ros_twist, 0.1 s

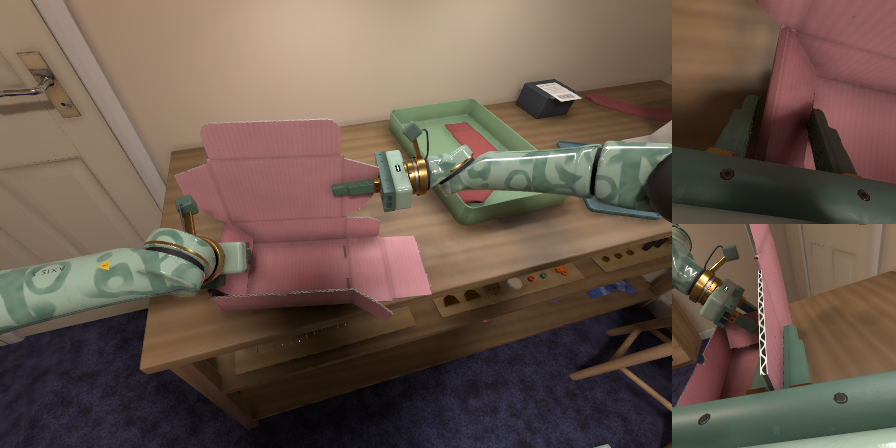R 568 -100 952, 14 98 -13, 99 -14 1, 2. L 533 114 846, 61 -11 -78, -14 -99 3, 47. Base. Head -11 48. Camera 160 -16 1319, 65 -13 -75, -19 -98 0

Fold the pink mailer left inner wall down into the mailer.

right_twist: {linear: {x: 0.000, y: 0.000, z: 0.000}, angular: {x: 0.00, y: 0.00, z: 0.00}}
right_gripper: {position: 0.000}
left_twist: {linear: {x: 0.003, y: 0.000, z: -0.004}, angular: {x: -0.01, y: -0.03, z: -0.01}}
left_gripper: {position: 0.046}
cmd_vel: {linear: {x: 0.000, y: 0.000}, angular: {z: 0.00}}
head: {pan: 0.00, tilt: 0.00}
